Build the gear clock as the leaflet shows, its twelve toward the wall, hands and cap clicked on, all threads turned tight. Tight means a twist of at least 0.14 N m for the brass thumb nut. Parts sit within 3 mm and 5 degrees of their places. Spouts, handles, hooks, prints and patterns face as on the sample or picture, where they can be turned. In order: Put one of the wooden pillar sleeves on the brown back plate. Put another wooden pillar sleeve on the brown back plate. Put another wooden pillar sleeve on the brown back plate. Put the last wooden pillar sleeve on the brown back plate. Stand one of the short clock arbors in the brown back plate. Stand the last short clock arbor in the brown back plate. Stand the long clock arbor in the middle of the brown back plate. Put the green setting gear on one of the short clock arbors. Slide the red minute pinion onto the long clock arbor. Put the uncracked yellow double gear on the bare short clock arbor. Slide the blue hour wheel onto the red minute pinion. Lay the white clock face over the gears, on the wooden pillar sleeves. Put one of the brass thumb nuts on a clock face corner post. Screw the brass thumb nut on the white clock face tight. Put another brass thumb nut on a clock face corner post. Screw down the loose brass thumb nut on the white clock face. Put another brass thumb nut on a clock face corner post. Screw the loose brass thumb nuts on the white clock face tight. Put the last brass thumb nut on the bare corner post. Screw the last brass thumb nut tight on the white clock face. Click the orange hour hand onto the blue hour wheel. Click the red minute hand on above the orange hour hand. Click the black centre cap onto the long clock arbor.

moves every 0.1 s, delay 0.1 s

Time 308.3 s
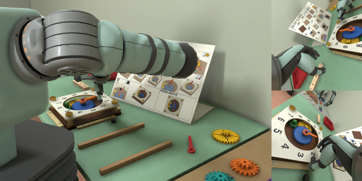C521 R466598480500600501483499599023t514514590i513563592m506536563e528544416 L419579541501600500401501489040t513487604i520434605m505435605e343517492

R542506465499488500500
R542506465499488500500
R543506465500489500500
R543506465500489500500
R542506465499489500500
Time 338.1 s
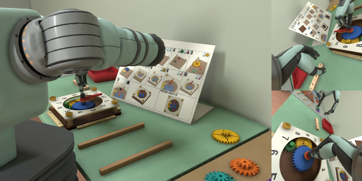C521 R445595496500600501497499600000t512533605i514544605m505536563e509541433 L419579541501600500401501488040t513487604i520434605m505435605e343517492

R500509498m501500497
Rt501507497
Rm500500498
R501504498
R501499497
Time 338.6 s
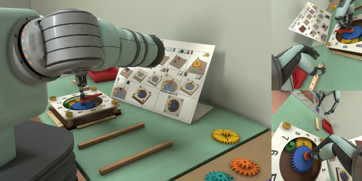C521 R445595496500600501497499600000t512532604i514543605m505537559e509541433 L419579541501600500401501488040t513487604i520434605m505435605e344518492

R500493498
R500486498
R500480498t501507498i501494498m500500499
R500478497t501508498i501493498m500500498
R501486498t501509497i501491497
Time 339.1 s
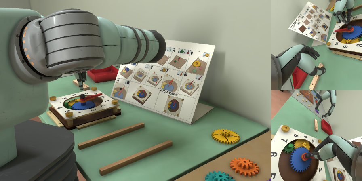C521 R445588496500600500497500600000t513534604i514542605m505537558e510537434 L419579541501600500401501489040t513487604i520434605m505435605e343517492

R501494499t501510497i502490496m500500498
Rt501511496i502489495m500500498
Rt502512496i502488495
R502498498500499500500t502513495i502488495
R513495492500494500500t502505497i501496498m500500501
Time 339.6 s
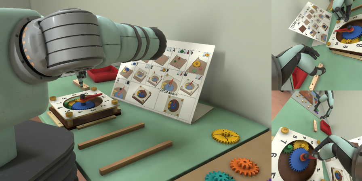C521 R445586496500600500497500600000t512535604i517541605m505537556e510536434 L419579541501600500401501489040t513487604i520434605m505435605e343517492

R525492486500489500500t501491500i498509501m500500504
R534490482500485500500t500482501i497520501m500500505
R538489479500483500500t500483501i498520501m500500505
R538488479499482501500i498514500
R537488480499482501500m500500502
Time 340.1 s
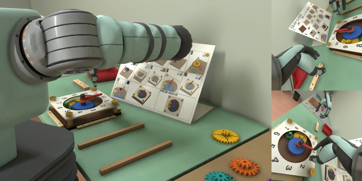C521 R463581487500600500469500595018t512518605i514561606m505536562e529532419 L419579541501600500401501489040t513487604i520434605m505435605e343517492

R533490482500482500500
R528492485500483500500
R525494487499485500500t501500500i500499499
R523495488499488500500
R519499489500493500500t500501500i500499500
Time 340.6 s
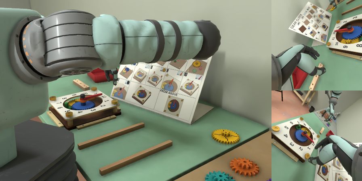C521 R478578480500600500444500583021t513516604i513562605m505536562e538529406 L419579541501600500401501488040t513487604i520434605m505435605e343517492

R515503491
R508502494
hold
hold
hold
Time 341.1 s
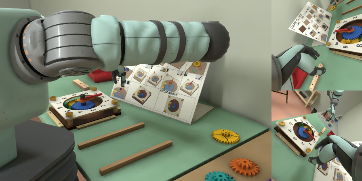C521 R483579477500600500441500580020t513517604i513562606m505536562e541529400 L419579541501600500401501488040t513487604i520434605m505435605e343517492

hold
hold
hold
hold
hold
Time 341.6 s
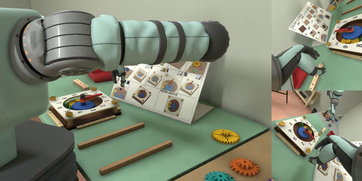C521 R483579477500600500441500580020t513517604i513562606m505536562e541529400 L419579541501600500401501489040t513487604i520434605m505435605e343517492

hold
hold
hold
hold
hold
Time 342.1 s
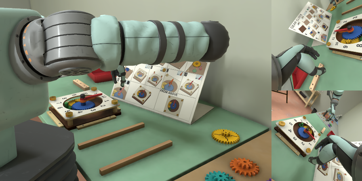C521 R483579477500600500441500580020t513517604i513562606m505536562e541529400 L419579541501600500401501488040t513487604i520434605m505435605e343517492

done
